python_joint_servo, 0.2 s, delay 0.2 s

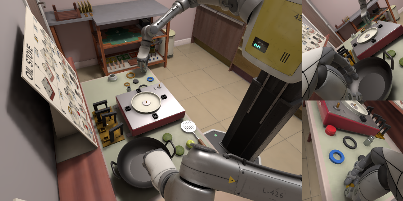R joints -19 80 -10 104 105 -37 -54, 394 -559 24, 0 -1 -100, 71 70 -1, 5, tips 17 40 134, 26 59 135, 7 64 136, -11 45 62. L joints 55 48 -51 85 110 -62 -57, 666 140 158, 0 -20 -98, 1 98 -20, 26, tips 15 -30 134, 25 -71 135, 7 -72 135, -11 -43 71. Torso joints 794. Base. Camera 799 350 699, -32 -64 -69, -90 44 1
right.servo_j([-0.333, 1.395, -0.179, 1.816, 1.840, -0.652, -0.949])
right.gripper.move(0.005)
right.move_thumb(0.017, 0.040, 0.134)
right.move_index(0.026, 0.059, 0.135)
right.move_middle(0.007, 0.064, 0.136)
right.move_ring(-0.011, 0.045, 0.062)
left.servo_j([0.965, 0.831, -0.891, 1.491, 1.922, -1.084, -0.992])
left.gripper.move(0.026)
left.move_thumb(0.015, -0.030, 0.134)
left.move_index(0.025, -0.071, 0.135)
left.move_middle(0.007, -0.072, 0.135)
left.move_ring(-0.011, -0.043, 0.071)
torso.move(0.794)
base.move(0.000, 0.000, 0.000)

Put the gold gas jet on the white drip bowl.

right.servo_j([-0.235, 1.464, -0.310, 2.023, 1.576, -0.555, -0.561])
right.gripper.move(0.000)
right.move_thumb(0.019, 0.061, 0.126)
right.move_index(0.024, 0.050, 0.132)
right.move_middle(0.006, 0.051, 0.130)
right.move_ring(-0.011, 0.047, 0.060)
left.move_thumb(0.015, -0.029, 0.133)
